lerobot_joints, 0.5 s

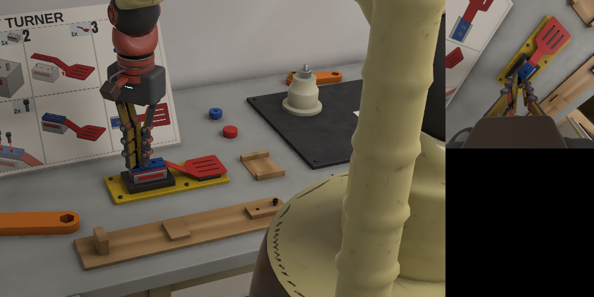R joints 11 43 32 72 0 34 58, 665 -122 891, -1 0 -100, -93 -36 1, 9. Torso joints 376. Camera -262 595 1594, 61 -61 -51, -70 -72 3
{"j1.pos": 11.0, "j2.pos": 42.6, "j3.pos": 31.7, "j4.pos": 72.0, "j5.pos": 0.1, "j6.pos": 33.7, "j7.pos": 57.7, "grip.pos": 7, "t1.pos": 376.4}

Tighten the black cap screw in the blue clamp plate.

{"j1.pos": 10.9, "j2.pos": 43.4, "j3.pos": 31.3, "j4.pos": 71.0, "j5.pos": -0.4, "j6.pos": 34.2, "j7.pos": 126.6, "grip.pos": 0, "t1.pos": 376.4}
